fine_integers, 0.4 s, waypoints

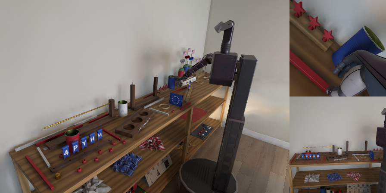R 467 -523 58, 0 0 -100, 96 -27 0, 28, tips 13 19 105, 18 59 105, 3 59 105, -10 60 102, -23 62 92. Base. Camera 26 1446 701, 37 -85 -37, -91 -41 3
46697,-52272,5759,-25034,-18941,-48,2772,1315,1875,10480,1766,5934,10539,343,5882,10516,-1044,6000,10236,-2282,6163,9193,0,0,0

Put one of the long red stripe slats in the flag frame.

46329,-52903,1169,-25038,-18932,-51,3017,1215,1775,10480,1766,6034,10539,343,6082,10516,-1047,6018,10237,-2282,6263,9193,-7,4,0
